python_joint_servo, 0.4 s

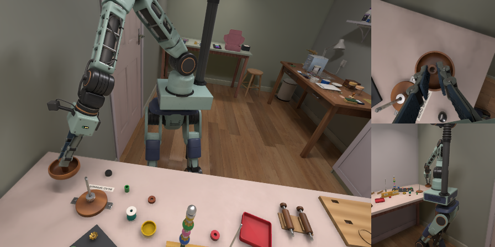R joints 73 39 36 111 -81 31 -89, 406 -444 905, 18 -44 -88, -93 -37 -1, 18. Torso joints 358. Base. Camera 915 -210 1389, -80 24 -55, 21 97 13
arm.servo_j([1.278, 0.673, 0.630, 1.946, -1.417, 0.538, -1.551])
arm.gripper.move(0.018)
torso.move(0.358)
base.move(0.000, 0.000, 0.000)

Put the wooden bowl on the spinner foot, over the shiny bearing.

arm.servo_j([1.296, 0.565, 0.773, 1.924, -1.180, 0.619, -1.785])
arm.gripper.move(0.010)
